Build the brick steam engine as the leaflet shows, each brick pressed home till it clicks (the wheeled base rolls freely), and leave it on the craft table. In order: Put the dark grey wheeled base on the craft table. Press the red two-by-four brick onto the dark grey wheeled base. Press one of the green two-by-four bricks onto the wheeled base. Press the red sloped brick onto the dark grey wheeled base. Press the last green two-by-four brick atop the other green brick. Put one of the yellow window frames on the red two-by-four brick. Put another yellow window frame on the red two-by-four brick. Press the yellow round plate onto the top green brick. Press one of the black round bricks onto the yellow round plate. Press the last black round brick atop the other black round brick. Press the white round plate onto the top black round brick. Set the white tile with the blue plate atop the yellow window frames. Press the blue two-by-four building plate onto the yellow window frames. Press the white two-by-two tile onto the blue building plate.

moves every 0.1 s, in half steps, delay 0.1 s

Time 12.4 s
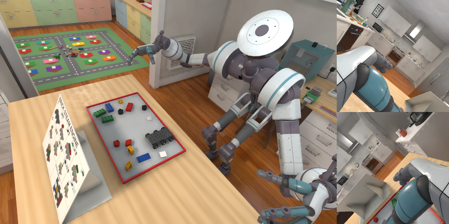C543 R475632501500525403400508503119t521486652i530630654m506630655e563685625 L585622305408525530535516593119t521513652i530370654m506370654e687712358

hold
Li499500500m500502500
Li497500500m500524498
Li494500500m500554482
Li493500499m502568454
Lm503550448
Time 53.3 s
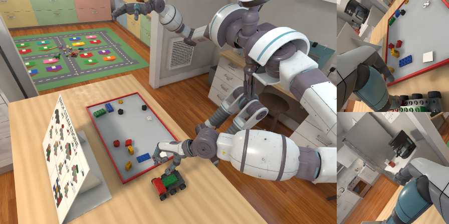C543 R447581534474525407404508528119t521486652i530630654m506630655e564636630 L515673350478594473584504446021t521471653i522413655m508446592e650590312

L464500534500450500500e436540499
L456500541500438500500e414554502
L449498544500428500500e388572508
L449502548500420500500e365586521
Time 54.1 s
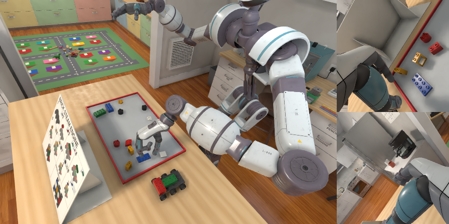C543 R447581534474525407404508528119t521486652i530630654m506630655e564635630 L498672366507594468593505536021t521471653i522413655m508446592e611614317

L456504541498426496500e359558574
L467502532498446496500
L478502523498464496500e430512540
L482502518500470498500e434470521
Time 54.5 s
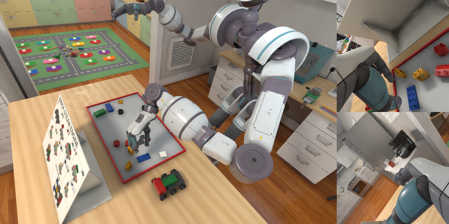C543 R447582534474525407404508528119t521486652i530630654m506630655e564635630 L490672373522594474567505574021t521471653i522413655m508446592e585627331

L482502516500472498500e428424506
L480502518500470498500e422400505
L474502521500464498500e413392518
L471502525500456500500e407398532
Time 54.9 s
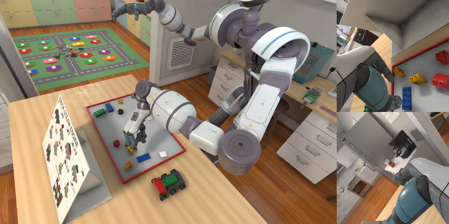C543 R447581534474525407404508528119t521486652i530630654m506630655e564635630 L487673376526594478553505585021t521471653i522413655m508446592e571615333

L467500528502452500500e408410544
L460506537502442498500e404426563
L445508546502430500500e397436586
L443520551500434500500e403452591
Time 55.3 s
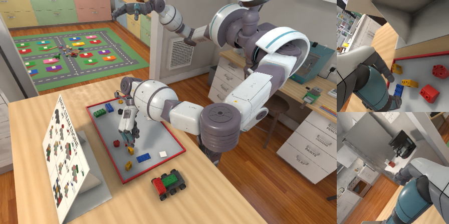C543 R447581534474525407404508528119t521486652i530630654m506630655e564636630 L481673382532594489522504597021t521471653i522413655m508446592e552597342

L451532546500452500500e424470581
L469528530500472500500e452484556
L485512514
hold
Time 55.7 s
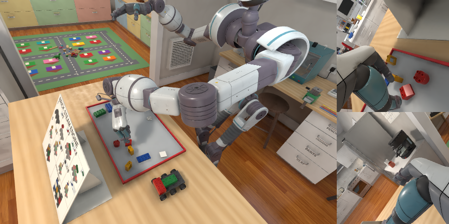C543 R447581534474525407404508528119t521486652i530630654m506630655e564635630 L470678391533594500485505599021t521471653i522413655m508446592e537590358

hold
hold
L500512498500498500500e494490505
L502526496e491484509
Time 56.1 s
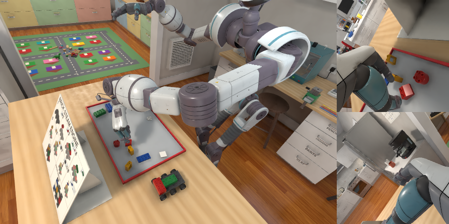C543 R447581534474525407404508528119t521486652i530630654m506630655e564635630 L471679391533594501485504599021t521471653i522413655m508446592e536590358

L502532496500496500500e486480516
L502532498500496500500e486484518
L500530500e490496515
L500530500t500499500i500502500e495508509
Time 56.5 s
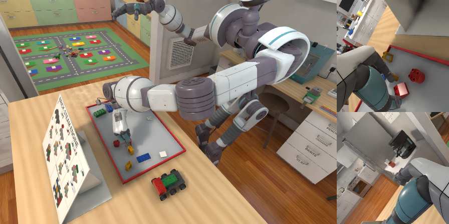C543 R447581534474525407404508528119t521486652i530630654m506630655e564635630 L471685391533594501482505598021t521471653i522413655m508446592e534586361

L500520500t500495500i500505500
hold
Lt500495500i500505500
Lt500496500i501506500
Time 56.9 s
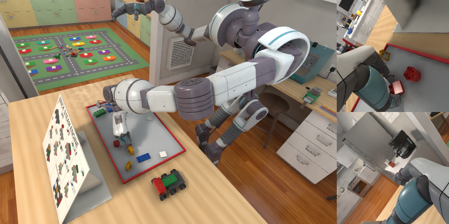C543 R447581534474525407404508528119t521486652i530630654m506630655e564636630 L471688390533594501482505598016t521468653i523416655m508446592e533588362

Lt500497499i500504499
Lt501491497i502510497m500500497
Lt501484495i502516495m500500496
Lt502483495i503516495
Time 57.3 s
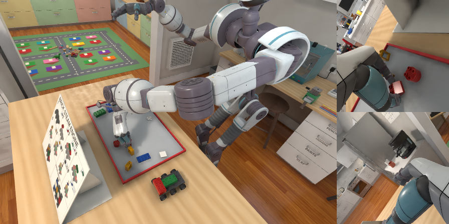C543 R447581534474525407404508528119t521486652i530630654m506630655e564635630 L471688391533594501482505598014t521467653i523419655m508446592e533588362

L500502500m500500496
Lm500500496
Lt502484496m500500496
L500496500m500500496
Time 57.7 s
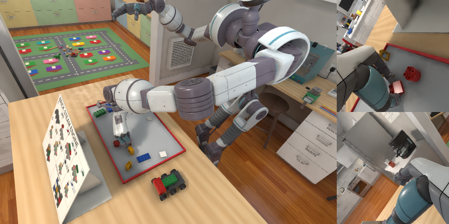C543 R447581534474525407404508528119t521486652i530630654m506630655e564635630 L471688391533594501482505598013t521465652i524419654m509446586e533588362

L500470500e496460502
L502436500500506500500m500500496e498430496
L504396498500526500500e510404483
L514382496500548498500e530400464
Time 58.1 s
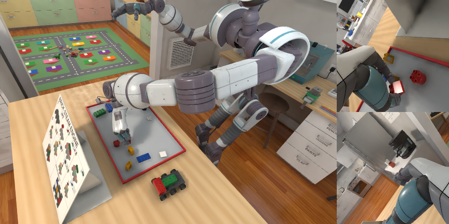C543 R447581534474525407404508528119t521486652i530630654m506630655e564635630 L471680390533594500485505599013t521466652i524419654m509446581e533581362

L521368488500566500500m500499498e551388448
L536380480500574500500e569392436
L555402468500578498500e593422413
L566422458500578500500e612444403
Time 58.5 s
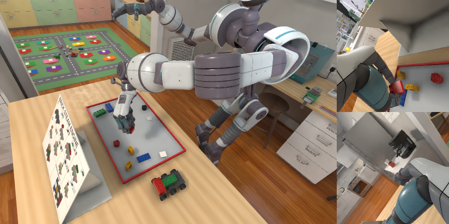C543 R447581534474525407404508528119t521486652i530630654m506630655e564636630 L476656387530594485531505595013t521466652i524419654m509445579e542560353

L579456449502578498500e631466395
L584476442502578500500e650470397
L586494444502576500500e660486402
L585502446502572500500
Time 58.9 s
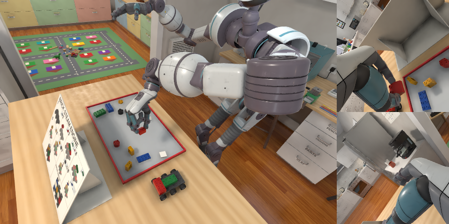C543 R447581534474525407404508528119t521486652i530630654m506630655e564636630 L491647377518594472576505564013t521466652i524419654m509445579e567550333

L579504451502568500500
L571500452500564500500
L569500452500562500500e685542447
L569502450502560498500
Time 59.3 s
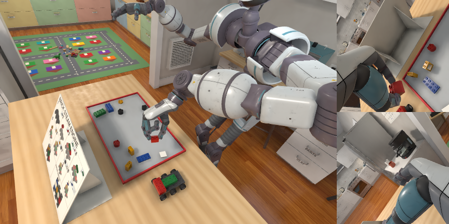C543 R447581534474525407404508528119t521486652i530630654m506630655e564636630 L506647368503594466597504522013t521466652i524419654m509445579e601554316

L567500450502558498500
L567504452502556500500
L561508455502552500500t503483496m500499500
L557514455502550500500
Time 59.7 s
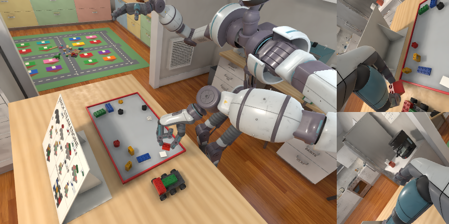C543 R447581534474525407404508528119t521486652i530630654m506630655e564636630 L519647359490594467598504481013t521466652i524419654m509445579e639566311

L553518456502548498500
L550532460502548498500
Re498498500 L544550465502546498500e571538522
L541562467502546498500e548512513
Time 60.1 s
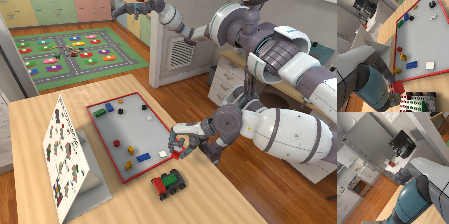C543 R447581534474525407404508528119t521486652i530630654m506630655e564635630 L529652352480594473586504449013t522465653i524419654m509444579e665583315

L535574470502550498500e527496507
L531592472502554500500
L522600477502552502500
L513596487500534500500
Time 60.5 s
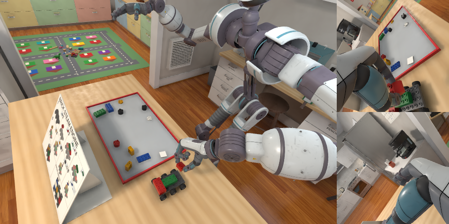C543 R447581534474525407404508528119t521486652i530630654m506630655e564636630 L536667348472594481566504425013t522465653i524419654m509444579e671584317

L503578494500516498500
L500546500
L500518500500502500500
hold
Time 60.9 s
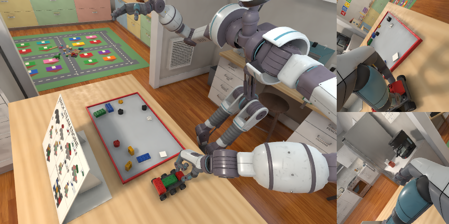C543 R447581534474525407404508528119t521486652i530630654m506630655e564636630 L537680347471594485557504418013t522465653i524419654m509444579e665583315

L502500500
hold
L498502500498500500500
L492504501496502500500
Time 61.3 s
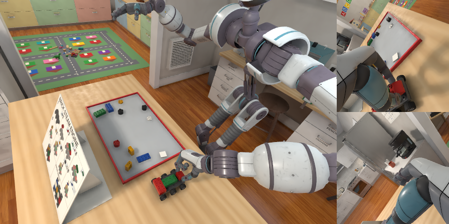C543 R447581534474525407404508528119t521486652i530630654m506630655e564636630 L537680347471594485556504417013t522465653i524419654m509444579e665583315

L490506501494502503500
L492506499
L496506498
L498506498
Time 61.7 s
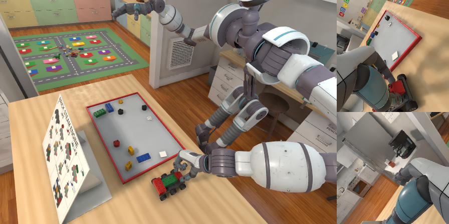C543 R447581534474525407404508528119t521486652i530630654m506630655e564636630 L535681347469593482556502417013t522465653i524419654m509444579e663583314

L498506500
L498504500
L498506500
L500508500
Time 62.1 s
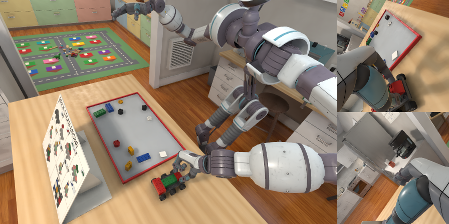C543 R447581534474525407404508528119t521486652i530630654m506630655e564636630 L535682346469593482556502417013t522465653i524419654m509444579e662583314

L502510502
hold
L500508500
hold
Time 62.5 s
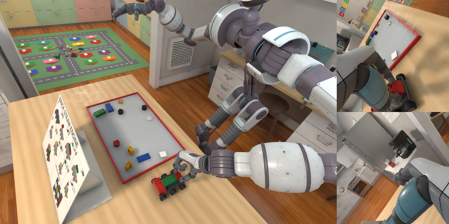C543 R447581534474525407404508528119t521486652i530630654m506630655e564636630 L535682347469593482556502417013t521465653i524419654m509444579e662583314

hold
hold
Lt504484496
Lt505482495i502517495
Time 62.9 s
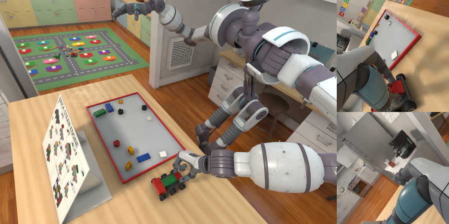C543 R447581534474525407404508528119t521486652i530630654m506630655e564636630 L535682347469593482556502417013t521465653i524419654m509444579e662583314

L500508500t506473491i504526491
L500510500t505472491i504527491
L500514500t505471491
L500516500502500500500i504528490
